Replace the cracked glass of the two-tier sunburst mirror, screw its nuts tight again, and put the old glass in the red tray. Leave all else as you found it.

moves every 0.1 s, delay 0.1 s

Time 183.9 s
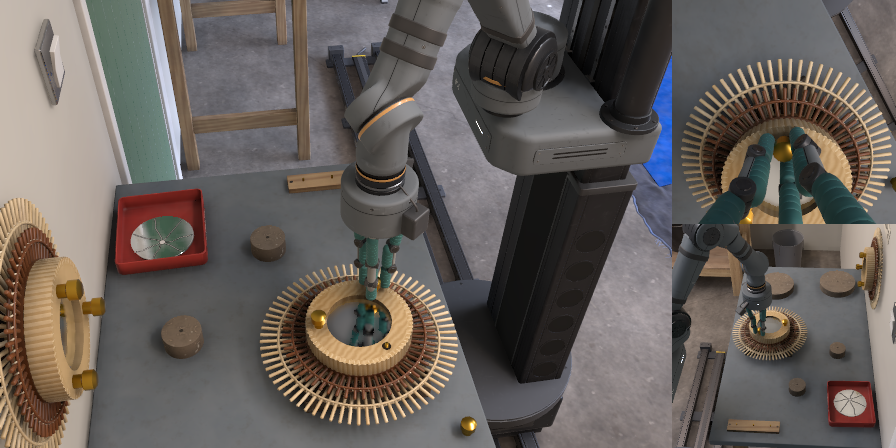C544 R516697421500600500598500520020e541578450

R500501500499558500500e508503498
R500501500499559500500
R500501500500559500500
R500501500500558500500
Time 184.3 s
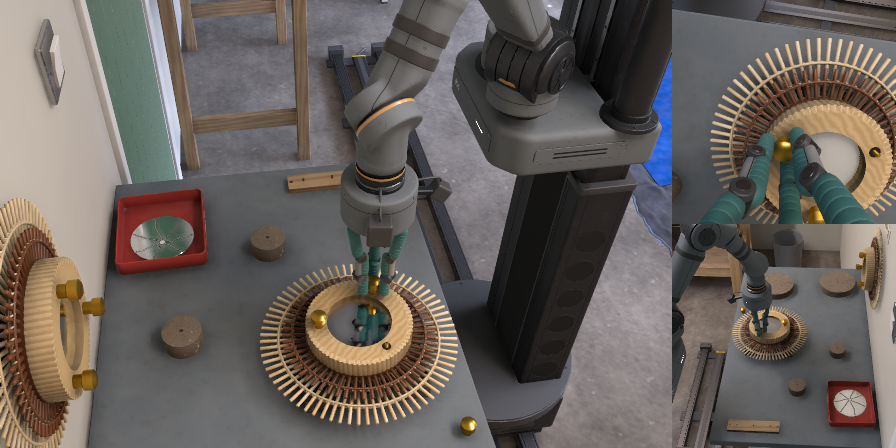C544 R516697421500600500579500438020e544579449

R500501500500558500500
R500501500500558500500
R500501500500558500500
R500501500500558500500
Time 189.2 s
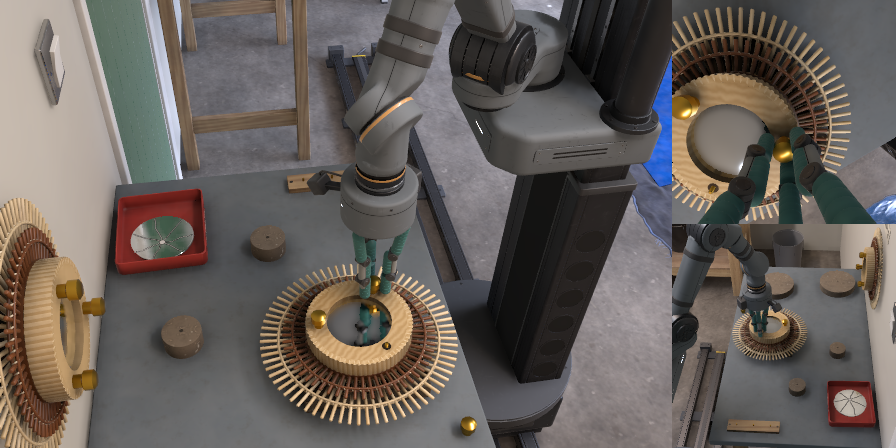C544 R516698421500600500473500596020e537578452

hold
R500500500500524500500
R500500500500548500500
R500500500500557500500
R500500500500557500500
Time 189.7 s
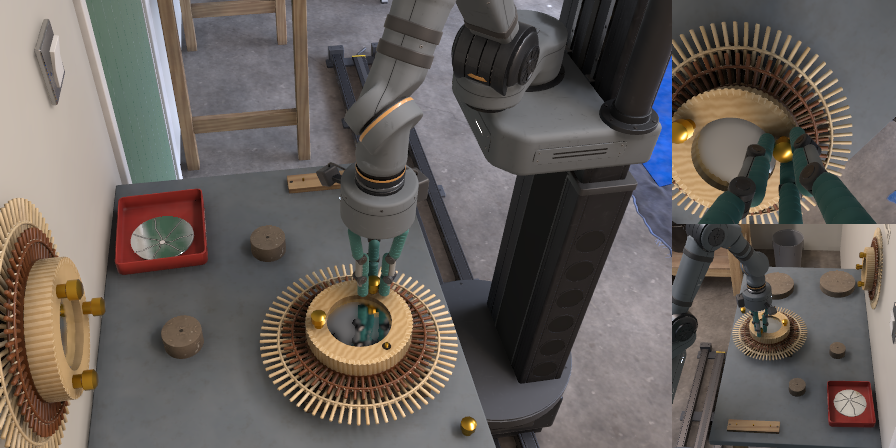C544 R516698421500600500508500600020e538578451

R500500500500558500500
R500500500500558500500
R500500500500558500500e508502497
R500500500500558500500
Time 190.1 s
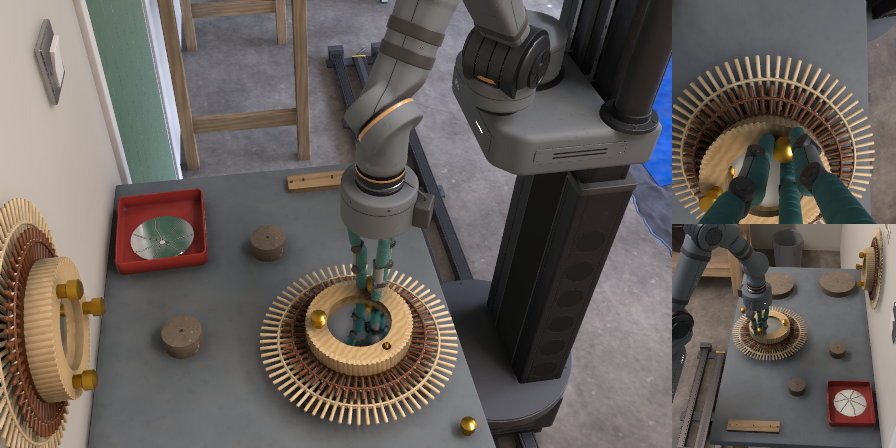C544 R516698421500600500581500559020e540578450

R500500500500558500500
R500500500500557500500
R500500500500558500500
R500500500500558500500
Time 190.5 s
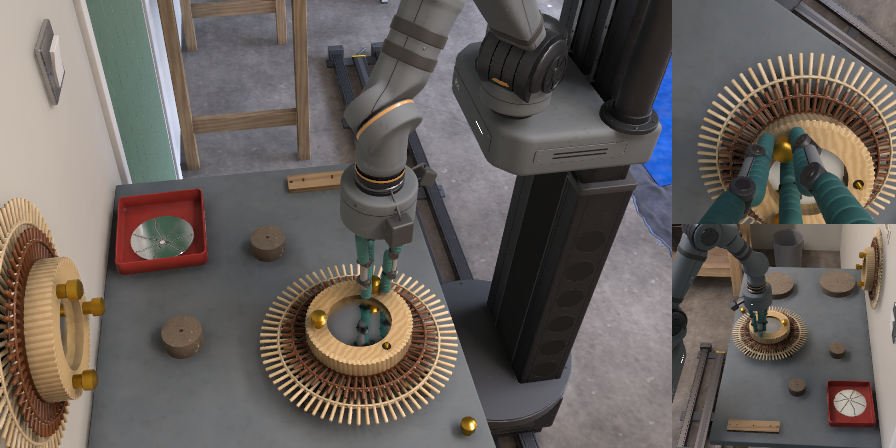C544 R516698421500600500597500477020e542579449

R500500500500557500500
R500500500500558500500
R500500500500557500500
R500500500500558500500
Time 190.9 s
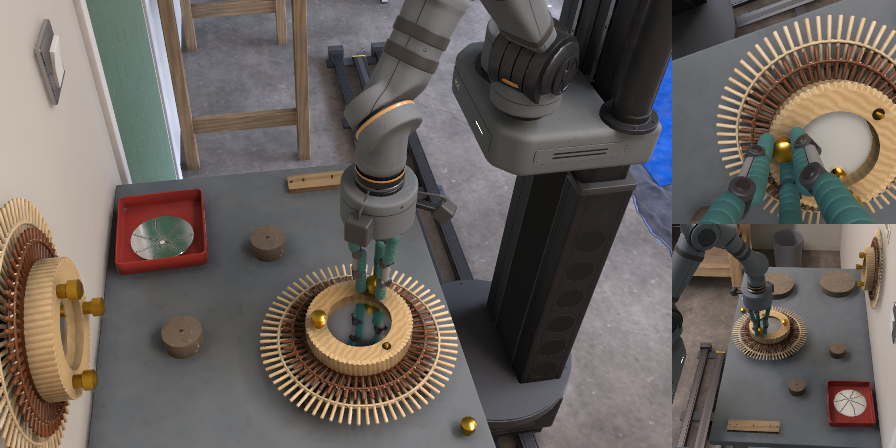C544 R516698421500600500545500411020e544580449

R500500500500558500500
R500500500500558500500e508504500
R500500500500558500500
R500500500500558500500
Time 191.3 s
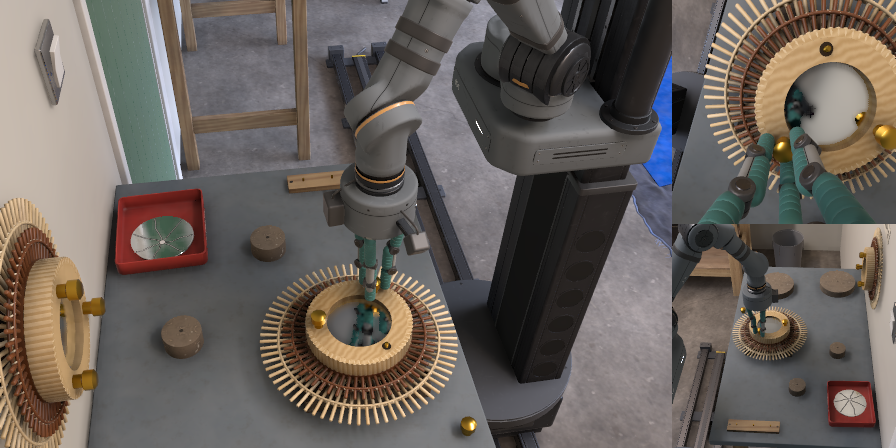C544 R516698421500600500461500408020e546581448

R500500500500558500500
R500500500500557500500
R500500500500558500500
R500500500500553500510
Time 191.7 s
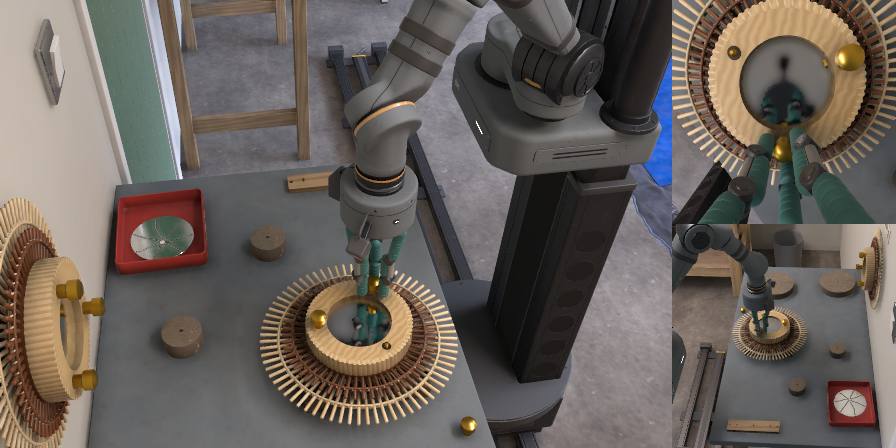C544 R516698421500600500405500470020e548582448

R500500500500534500507
hold
hold
R500500500500500500500
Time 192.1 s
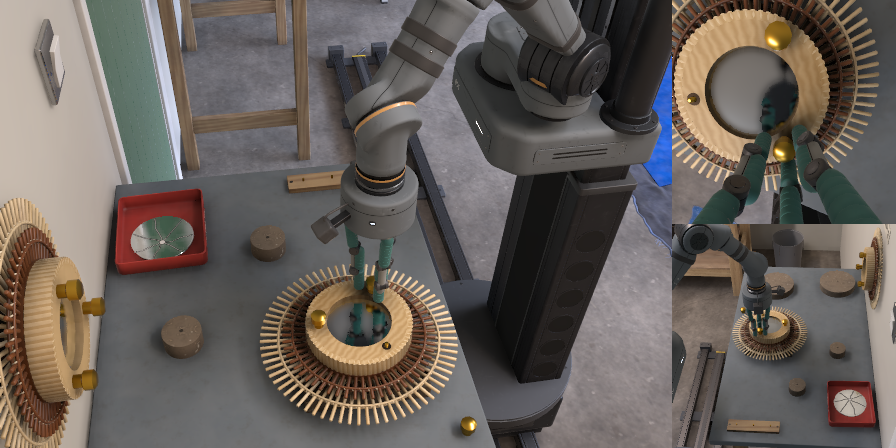C544 R516698421500600500402500521028e549583448

hold
hold
R500500500500476500500
R500500500500452500500
R500500500500443500500
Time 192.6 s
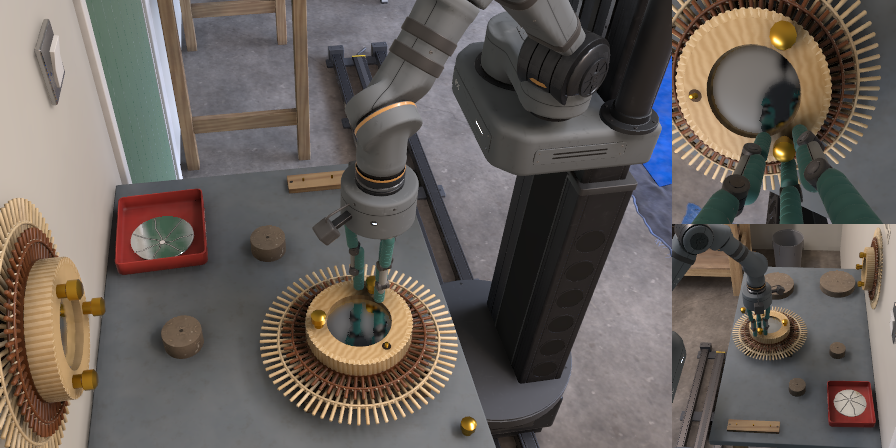C544 R516698421500600500400500507028e549583448

R500500500500442500500
R500500500500442500500
R500500500500442500500
R500500500500443500500e498499500
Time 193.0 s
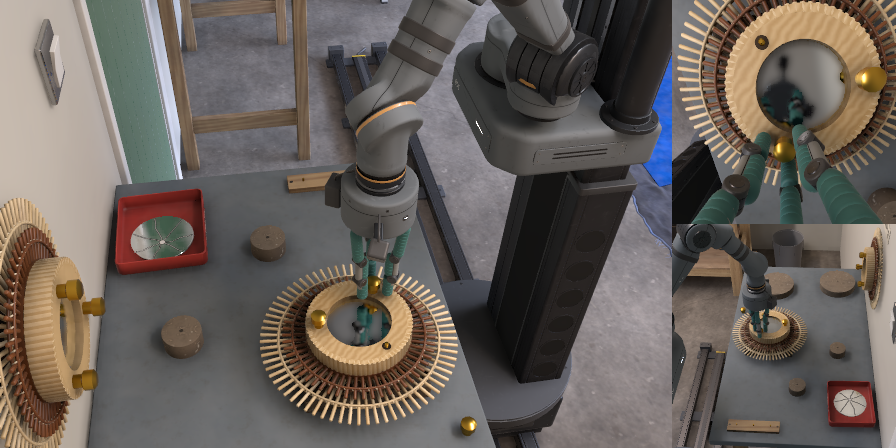C544 R516698421500600500423500437028e547581448

R500500500500442500500
R500500500500442500500
R499500500500443500500
R500500500500442499500
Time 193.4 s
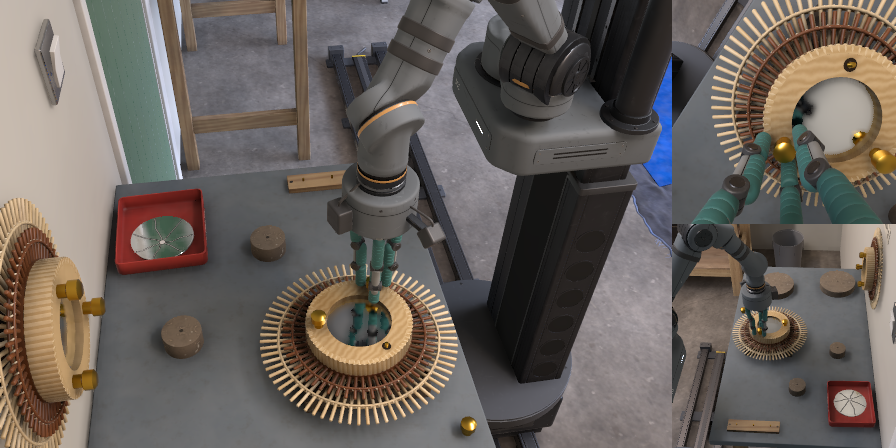C544 R516698421499600500508500400028e546580448

R500500500500442499500
R500500500500443500500
R500500500500443500500
R500500500500442500500
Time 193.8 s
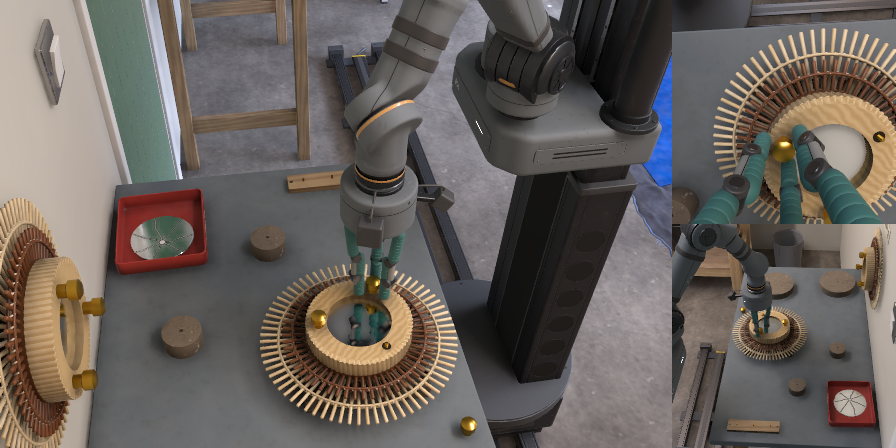C544 R516698421500600500581500441028e543579449

R500500500500442500500
R500500500500442500500e498500500
R500500500500443500500
R501500500500443500500
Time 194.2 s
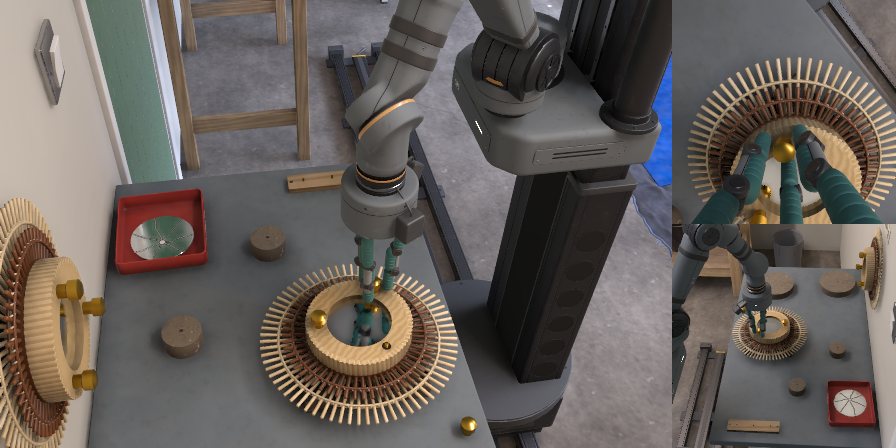C544 R516698421500600500597500524028e541578450

R500500500500442500500
R499500500500442500500
R500500500500442500500
R500500500501442500500
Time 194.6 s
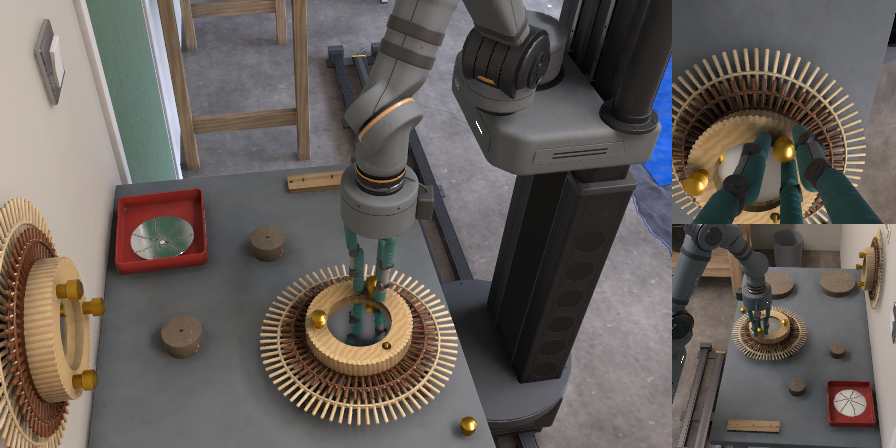C544 R516698421500600500545500589028e539578451

R500500500500447500486
R500500500500466500500
R500500500
hold
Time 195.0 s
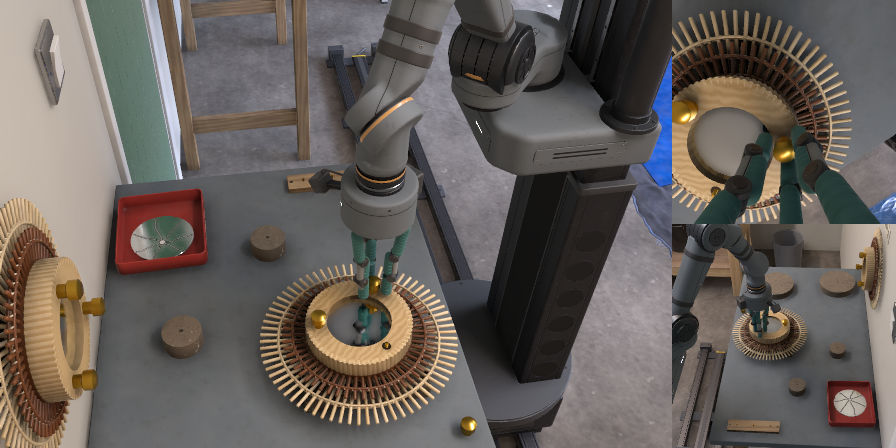C544 R516698421500600500475500597022e537578452

hold
hold
R500500500500500500492
hold
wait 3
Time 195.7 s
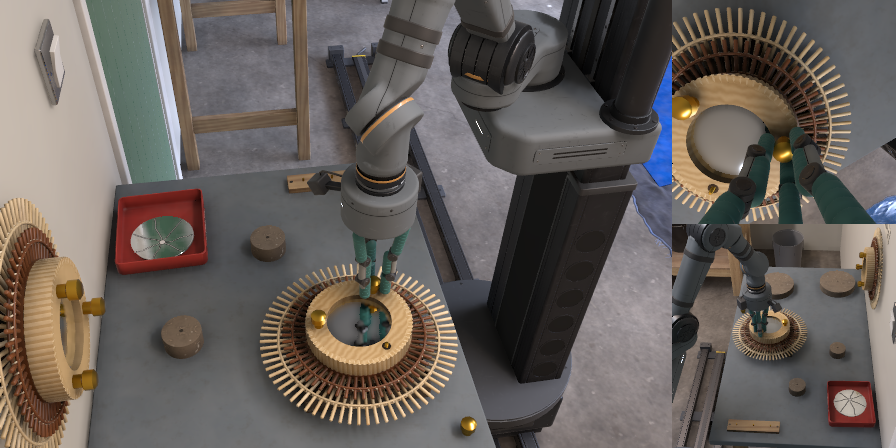C544 R516698421500600500473500596020e537578452

R500500500500524500500
R500500500500548500500
R500500500500557500500
R500500500500557500500e507501496
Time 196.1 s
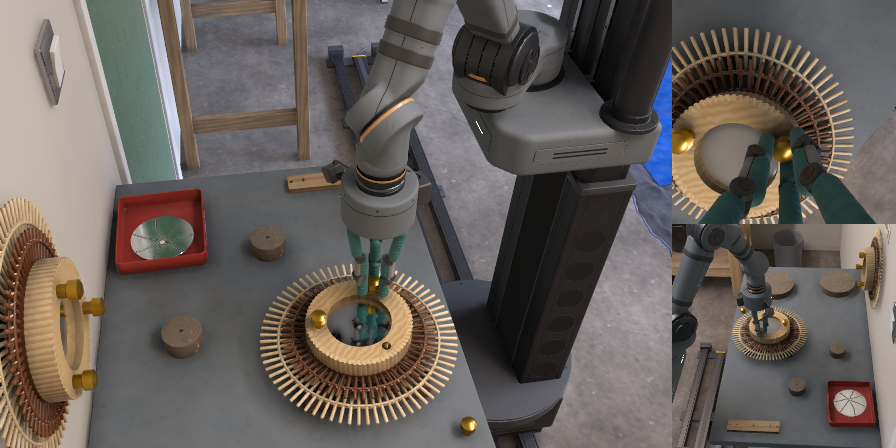C544 R516698421500600500518500598020e538578451

R500500500500558500500
R500500500500558500500
R500500500499558500500
R500500500499558500500
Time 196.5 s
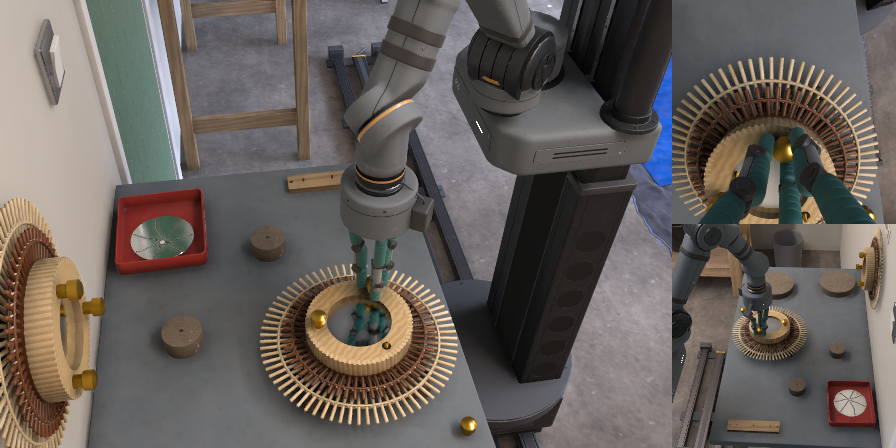C544 R516698421500600500587500550020e540578450

R500500500500558500500
R500500500500558500500
R500500500500557500500
R500500500500558500500
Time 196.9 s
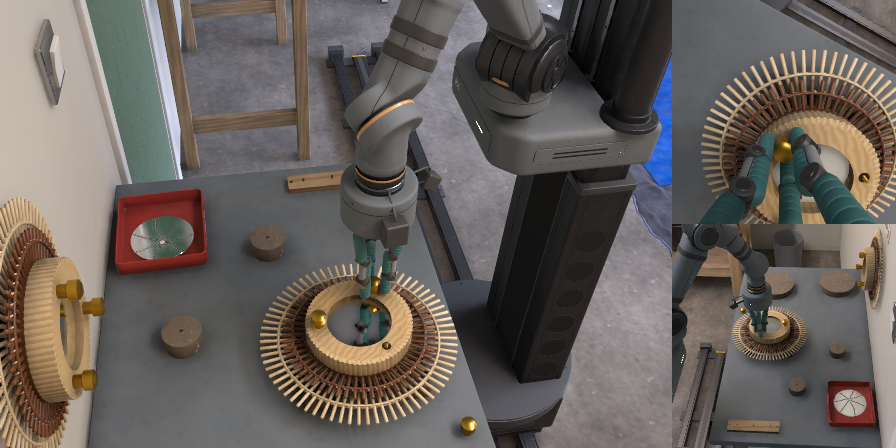C544 R516698421500600500594500467020e542579449

R500500500500559500500e508504499
R500500500500558500500
R500500500500558500500
R500500500500558500500
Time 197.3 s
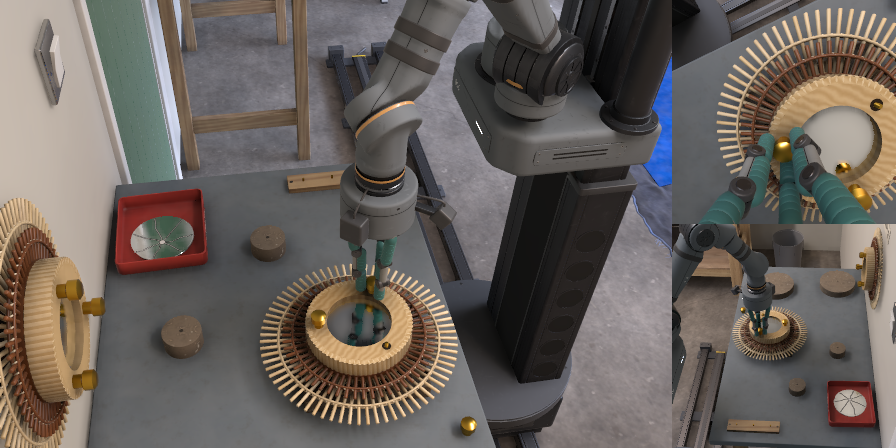C544 R516698421500600500535500406020e544580449

R500500500500558500500
R500500500500558500500
R500500500500558500500
R500500500500557500500
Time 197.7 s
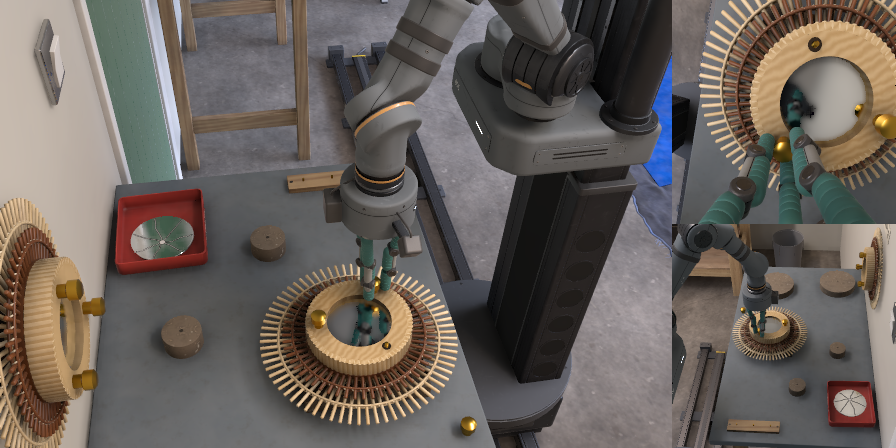C544 R516698421500600500451500413020e546581448

R500500500500557500500
R500500500500558500500
R500500500500557500500
R500500500500554500510
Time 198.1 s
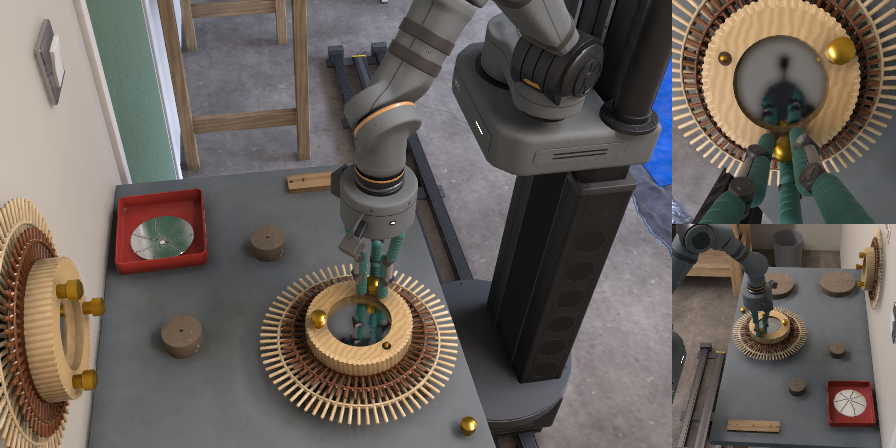C544 R516698421500600500402500480020e548582448

R500500500500534500507
R500500500500512500500
hold
hold
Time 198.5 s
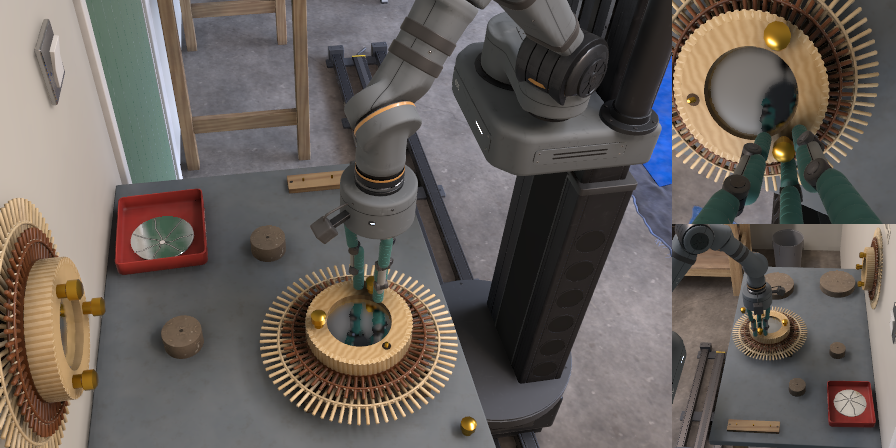C544 R516698421500600500402500521027e549583448

hold
R500500500500476500500
R500500500500452500500e500499500
R500500500500443500500
R501500500500442500500
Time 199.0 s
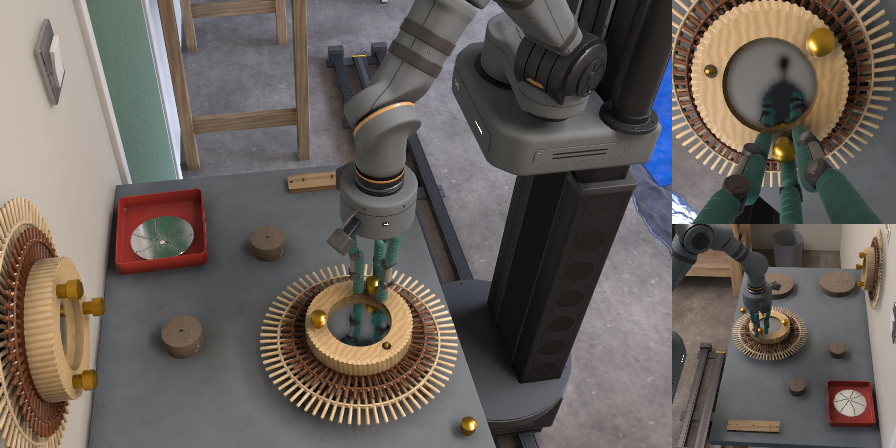C544 R516698421500600500403500475027e548583448

R500500500500442500500
R499500500500442500500
R500500500500443500500
R500500500500443500500
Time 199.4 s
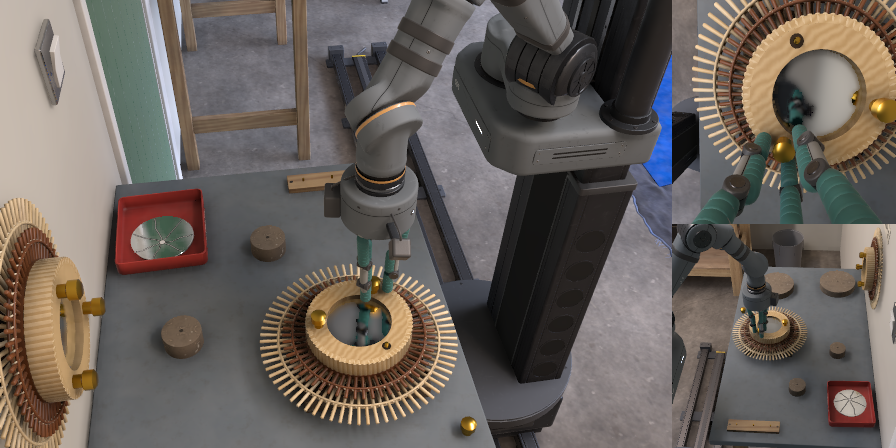C544 R516698421500600500456500410027e547581448

R500500500500442500500
R500500500500442500500
R500500500500442500500
R500500500500441499500
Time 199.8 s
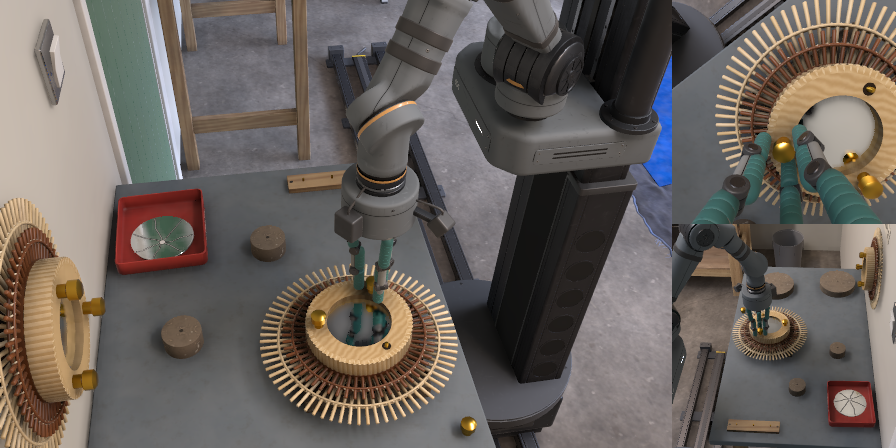C544 R516698421499600500540500408027e545580448

R500500500500443499500
R500500500500442500500e497499501
R500500500500442500500
R500500500500442500500
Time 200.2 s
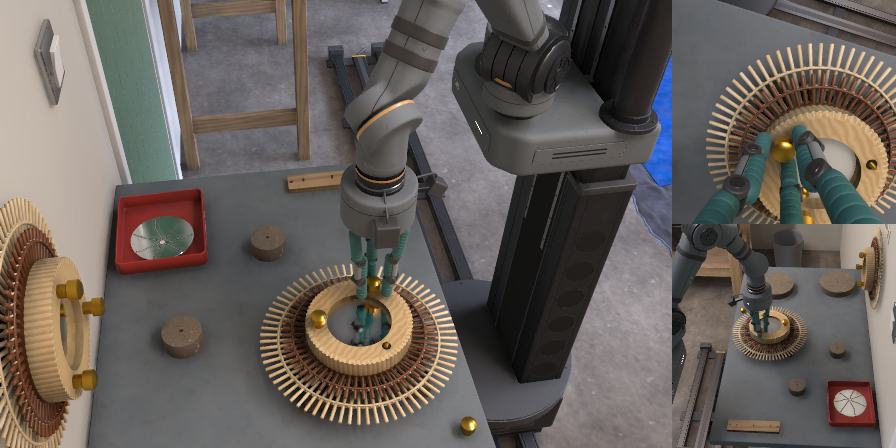C544 R516698421500600500596500471027e543579449

R499500500500443500500
R500500500500442500500
R501500500500443500500
R500500500500443500500
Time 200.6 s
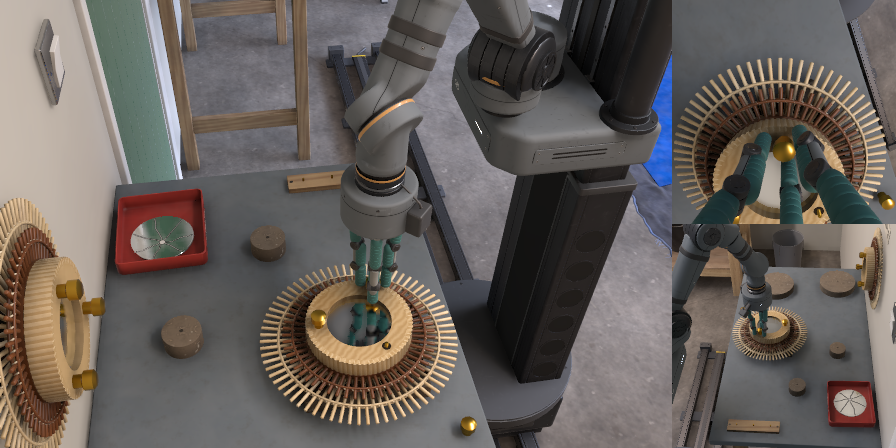C544 R516698421500600500590500545027e540578450

R499500500500442500500
R499500500500442500500e497500500
R500500500500442500500
R501500499500446500487
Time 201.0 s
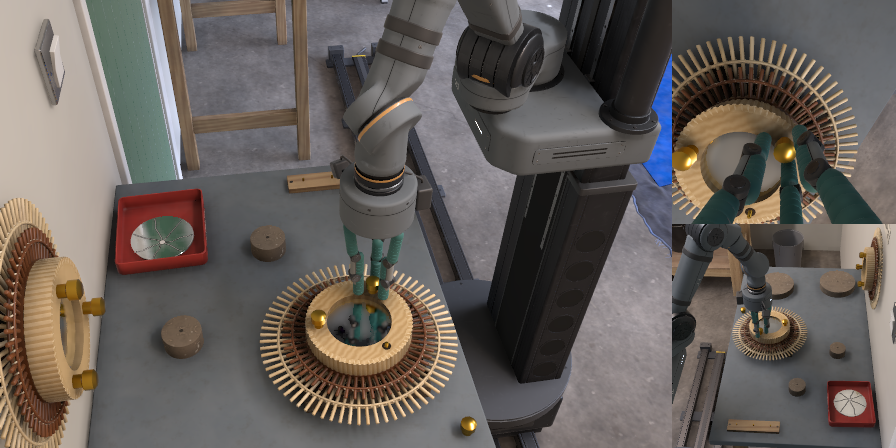C544 R516698421500600500514500599027e538578451

R500500500500467500500
R499500501500488500500
R500500500500498500500
hold
